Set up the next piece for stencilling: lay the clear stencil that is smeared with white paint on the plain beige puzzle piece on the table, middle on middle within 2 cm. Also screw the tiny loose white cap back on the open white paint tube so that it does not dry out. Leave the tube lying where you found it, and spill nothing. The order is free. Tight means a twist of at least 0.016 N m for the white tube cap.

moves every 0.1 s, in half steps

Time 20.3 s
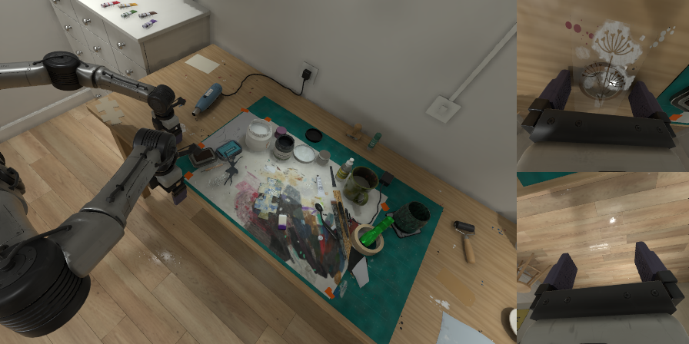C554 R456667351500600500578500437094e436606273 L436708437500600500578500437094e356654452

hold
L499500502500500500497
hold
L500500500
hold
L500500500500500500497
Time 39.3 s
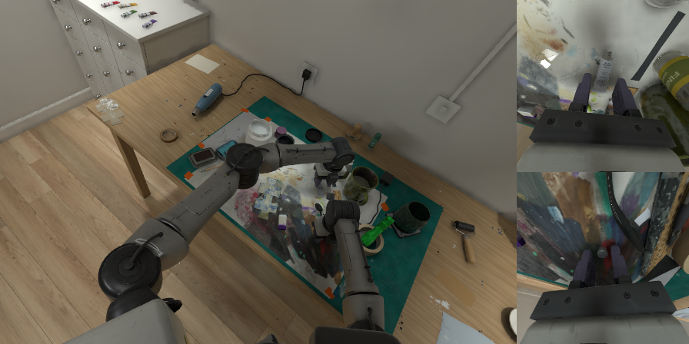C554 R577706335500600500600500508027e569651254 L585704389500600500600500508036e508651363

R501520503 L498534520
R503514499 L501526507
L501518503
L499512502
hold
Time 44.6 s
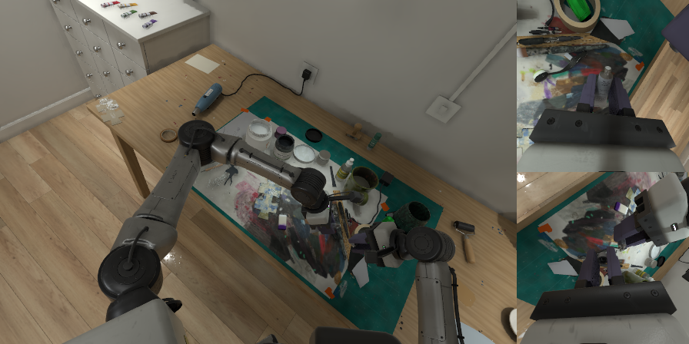C554 R584663315449580532457445572015e594650223 L574677330554580474468491406023e475646377

R507470483541460493500 L488486447508544486500
R504472484538464494500 L491490456507536488500
R497486494531472494500e506510485 L495492472502524492500
R487502502521480496500 L498496487500512496500
R480518511511490497500
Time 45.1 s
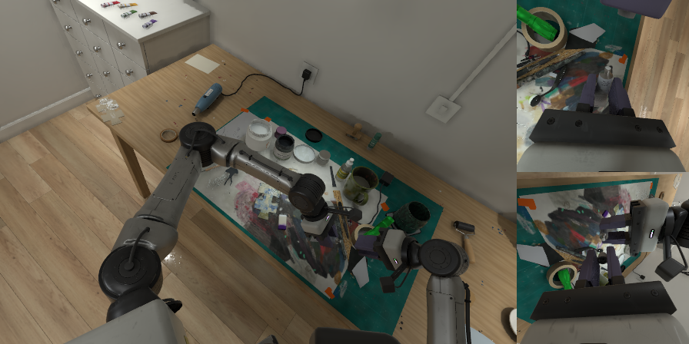C554 R583658312443572539437431536015e595653219 L572675320553576463443500418023e476648377

R474530517504496500500
R478528515
R486518508
R494508503
hold
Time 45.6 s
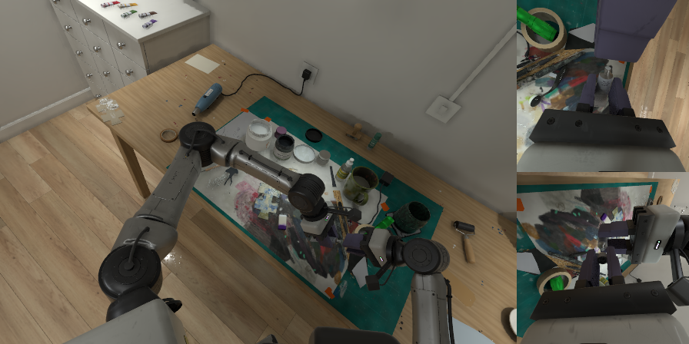C554 R579663315443572540437430534015e594658221 L572675320553576463443500418023e476648377

hold
R498504503
R495506504
R494510506
R493512508
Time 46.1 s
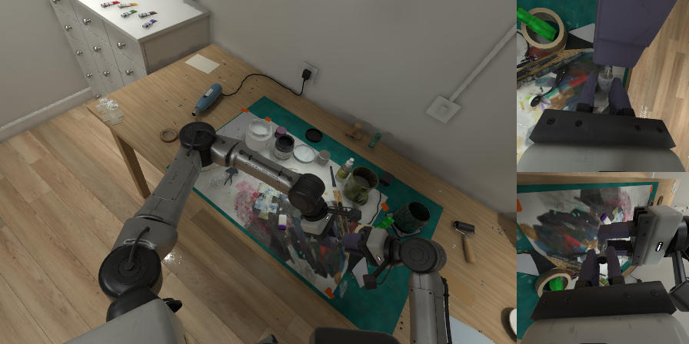C554 R578665316443572540437431534015e593658221 L572675321553576463443500418023e476648377

R492512507
R493510505
R494508506
R495506504
R494506503
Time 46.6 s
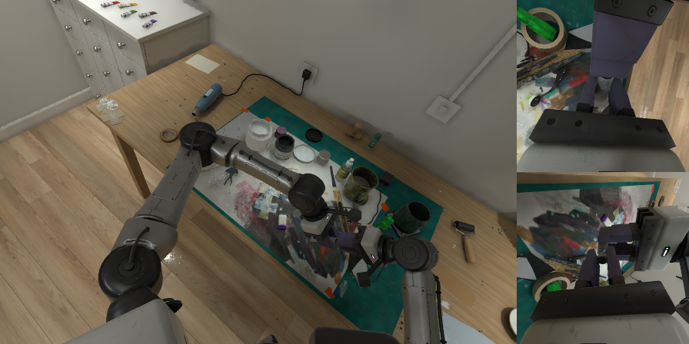C554 R576667318443572540437430534016e593660222 L572675321553576463443500418023e476648377

R494506503
hold
R496506502496506502500
R496504502475532516500
R496504502453558531500e504486498
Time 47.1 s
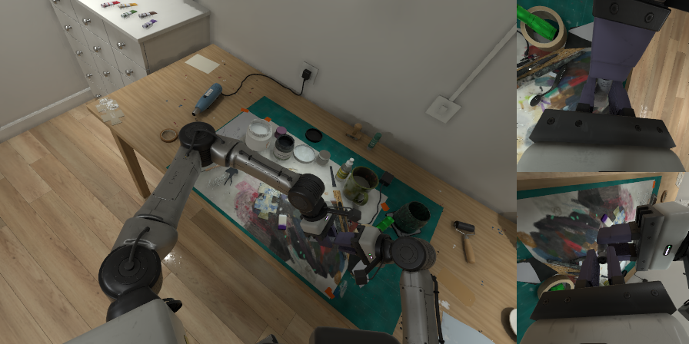C554 R576668318443572540444430545016e593660222 L571675321552577463443500418023e476648377

R496502502443572539500
R499502502441576540500
R499504502441574540500
R497502501441574543500
R497502501441576543500e506486494
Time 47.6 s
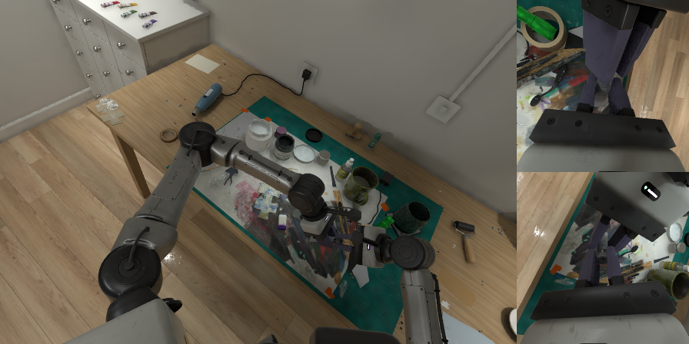C554 R575668318443572540516462591016e594657222 L571675321553577463443500418023e476648377

R499502502441576540500
R499502502441574540500
R499502502441574540500 L501496498500500500500
R499502502441574540500e505478496
R499502502441576540500 L501498498
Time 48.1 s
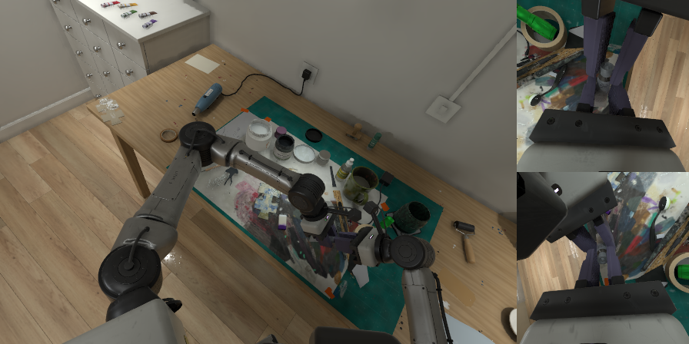C554 R575668318443572539576527559016e595652220 L571675321552577463443500418023e476648377

R501502503442576541500
R499502502442576541500
R500502500441574540500
R500500500441574540500e503476499
R502500501442574541500
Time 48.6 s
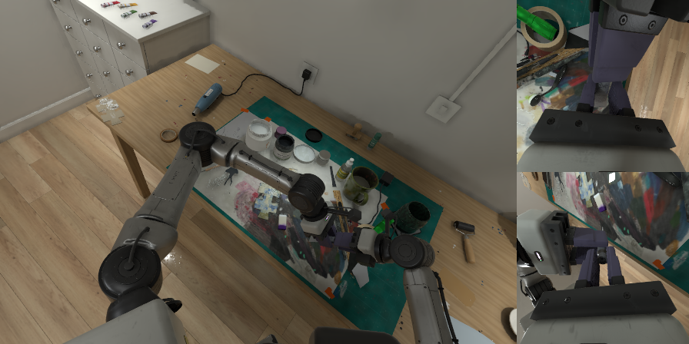C554 R575668319443572540569568475016e596647220 L572675321552577463443500418023e476647377

R500502500442574541500e504472498
R500502500441574540500
R500500500441574540500
R499500502443574539500
R500502500443574539500
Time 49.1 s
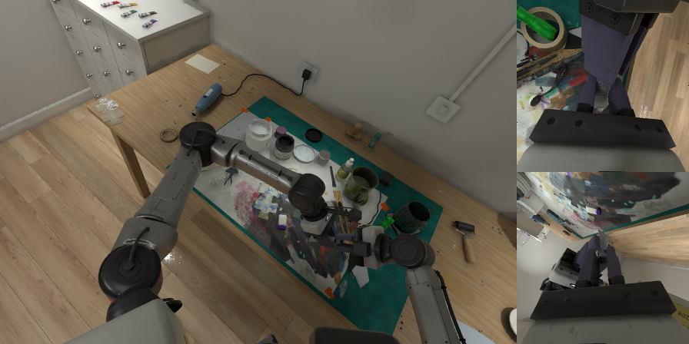C554 R575668318443572540502550413016e596640219 L572675321553577463443500418023e476648377

R500502500441576540500e499468497
R500500500441576540500
R499498502442574541500
R499500502442574541500
R500500500442574541500e496466502
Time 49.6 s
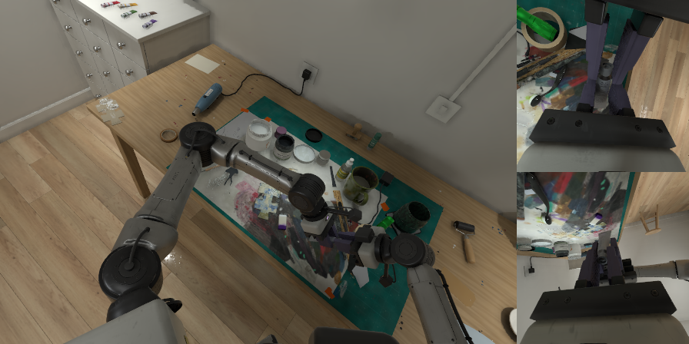C554 R575669318443572540433488426016e596633219 L572675321553577463443500418023e476648377

R498500499447570537500
R500500500467544522500
hold
hold
hold
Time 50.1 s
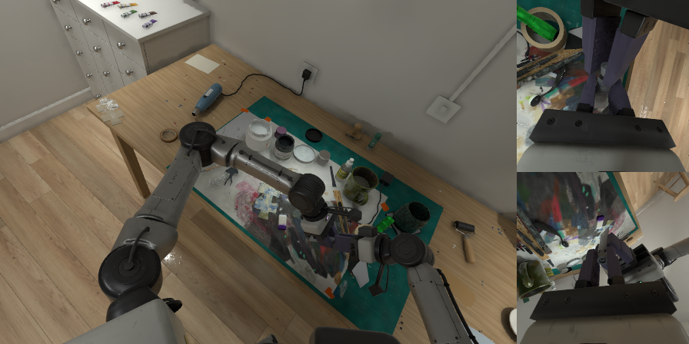C554 R575669318443572540419459458016e595628219 L572675320553577463443500418023e476648377

R500500500500500500510 L500500500500500500496
R500500500500500500507
hold
hold
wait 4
R500500500512484491500
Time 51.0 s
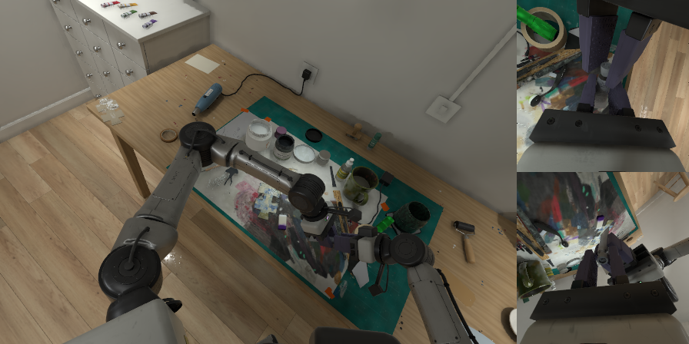C554 R575669318443572540419460456023e595628219 L572675320553577463443500418023e476648377

R500500500538452473500
R500500500556430463500
R500500500560424458500e504528498
R502500501560424458500
R500500500560422458500
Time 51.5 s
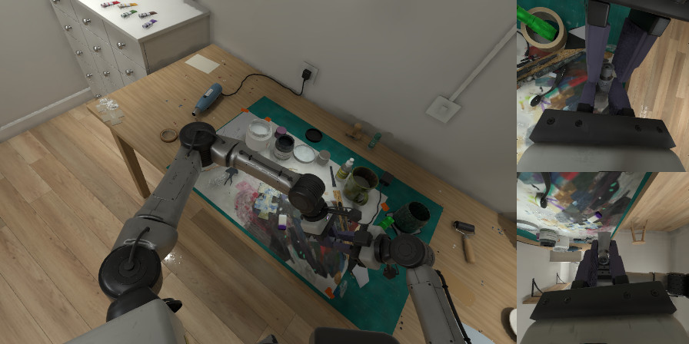C554 R575669318443572540462520410023e596635218 L572675320553577463443500418023e476648377

R499500502560422458500
R499500502560422458500e499526502
R500500500560424458500
R500500500560424458500
R500502500560422458500e498522503
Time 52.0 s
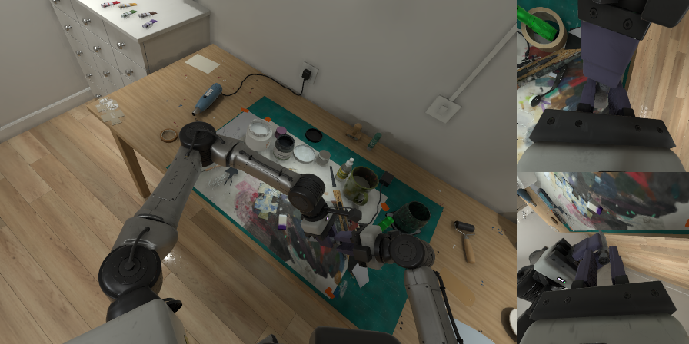C554 R575669318443572540542567438023e596644219 L572675320553577463443500418023e476648377

R499500502560422458500
R500498500562422459500 L500498500
R500500500562422459500
R500502500560424458500e497518501
R500500500561424457500
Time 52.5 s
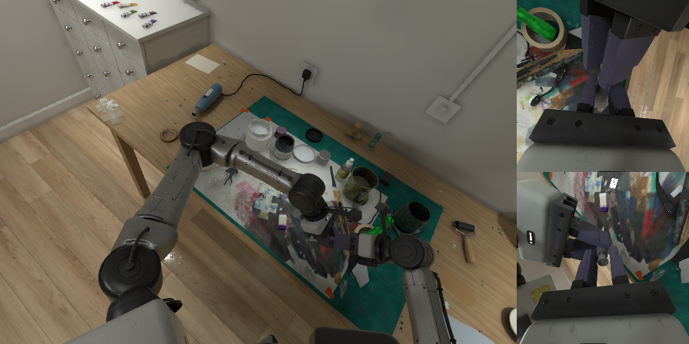C554 R575669319443572540582551525023e595650220 L572674320553577463443500418023e476648377

R500498500561424457500
R500500500560422458500
R497500501560422458500
R497500501560422458500e495514504
R500502500560422458500
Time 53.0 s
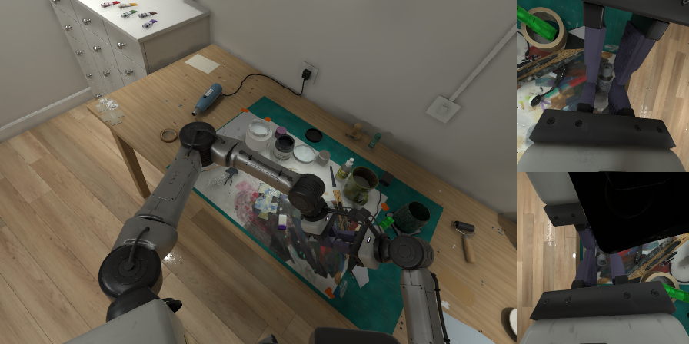C554 R575669319443572540552495585023e594655221 L572675320553577463443500418023e476648377

R502500501562422459500
R500500500562424459500e497512501
R500500500560424458500
R501500498547440467500
R500500500523472483500
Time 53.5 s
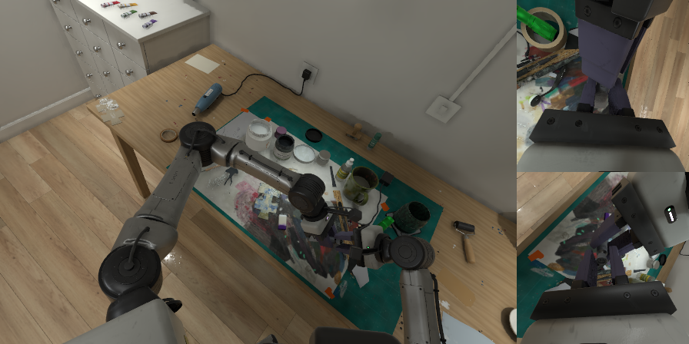C554 R575669318443572539480441578023e593658222 L572675320553577463443500418023e476647377

hold
R500500500500500500500
hold
R500500500500500500497
R500500500500500500496
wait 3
